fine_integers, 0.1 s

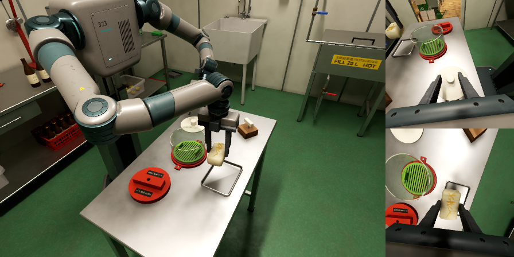R 643 -80 130, 1 0 -100, 98 19 1, 56. L 379 158 64, 9 -71 -69, -99 -12 0, 52. Camera 919 -607 700, -46 64 -62, 83 56 -5
64334,-7997,13041,19908,24201,122,5576,37940,15840,6376,18631,-16595,7963,5154

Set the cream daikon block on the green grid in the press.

58511,-6760,16455,20492,23833,-24,5049,37932,15838,6377,18637,-16601,7962,5154
